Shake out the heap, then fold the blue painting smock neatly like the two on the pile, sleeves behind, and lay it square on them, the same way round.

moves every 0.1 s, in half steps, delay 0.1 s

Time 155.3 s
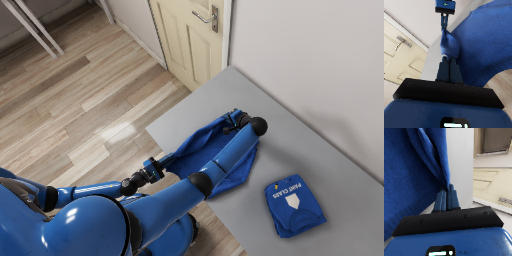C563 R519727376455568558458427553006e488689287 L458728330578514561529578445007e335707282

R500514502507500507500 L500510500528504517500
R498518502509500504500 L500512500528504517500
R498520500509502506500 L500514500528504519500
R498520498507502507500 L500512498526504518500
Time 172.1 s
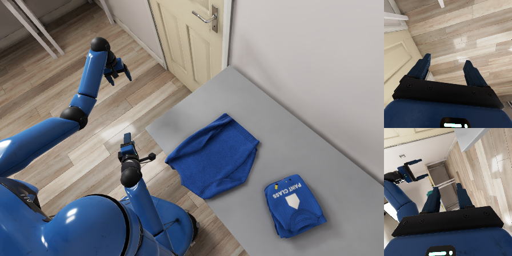C563 R409713348471541587506591459040e459704225 L391711427500600501403500475081e367672352

B500502485
B500503476
B500503468
B500504461
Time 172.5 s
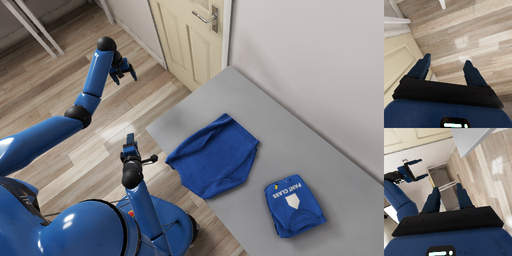C563 R414713347476541588504591459040e457704223 L400711427500600501402500481081e371672353

B500505454
B500506446
B501507440
B501507435
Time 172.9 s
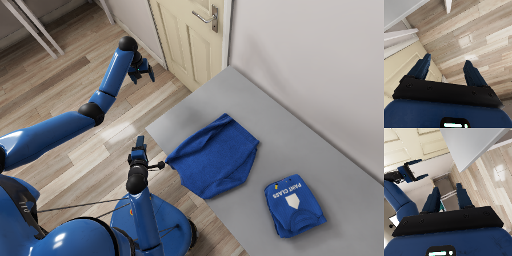C563 R426713343490541591498591459040e451704214 L425711424500600500400500496081e384672356

B500507430
B500508426
B501509423
R500500498 B501509420
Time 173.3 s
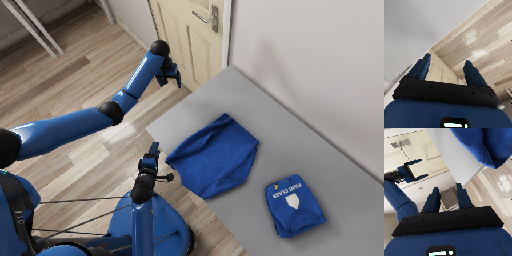C563 R443713335510541591489591460040e440704204 L459711414500600500402500518081e405672356

B501509419
R500500500 B501509419
B501509419
B500508420
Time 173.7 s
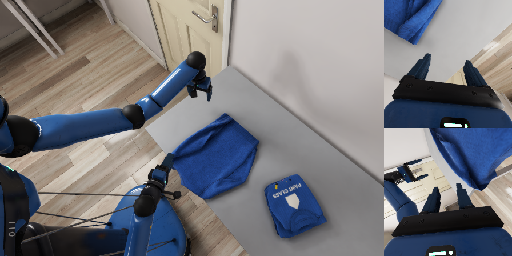C563 R460713321532541586479591464040e424703195 L495711394500600500409500542081e428672351

B500508422
B500508426
B501508430
B501507434
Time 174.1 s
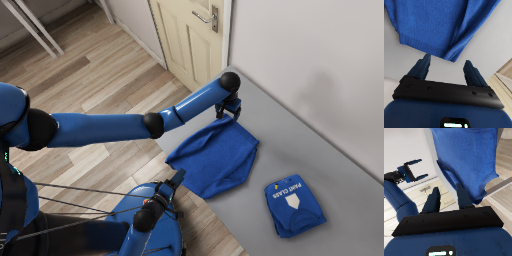C563 R472713304551541576471591470040e407703190 L523711366500600500421500562081e448672341

B501507440
B500506446
B500505453
B500504460
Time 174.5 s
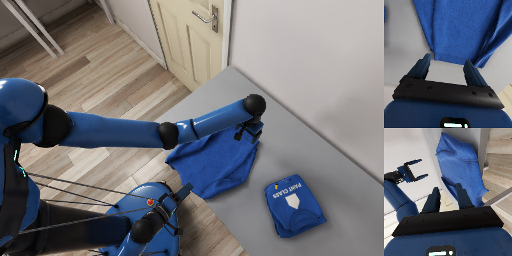C563 R478713290564541566467591476040e393703189 L540711342500600500434500575081e462672330

B500503467
B500503475
B500502484
B500501492
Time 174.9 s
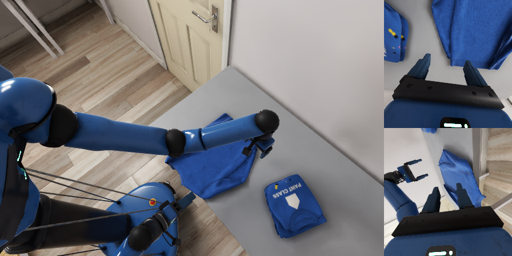C563 R480713282569541559465591479040e386703190 L546711328501600500441500581081e468672322

hold
hold
R492534512503500495500 L503522514500498502494
R486568523505498493500 L505544528502498502489
